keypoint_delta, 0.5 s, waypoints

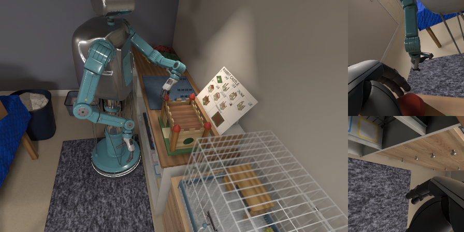R -187 1042 762, -53 83 -17, 73 35 -58, 96, tips 15 -12 123, 21 106 124, 4 106 125. L 52 744 1054, -1 100 0, 50 1 87, 55, tips 16 -12 124, 22 -81 125, 4 -82 125. Base. Camera 1774, 10 65 75, 99 -15 0

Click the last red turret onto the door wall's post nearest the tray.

Rt500500500m500500500 L496422507497499495501499503t500500500i500500500m500499500
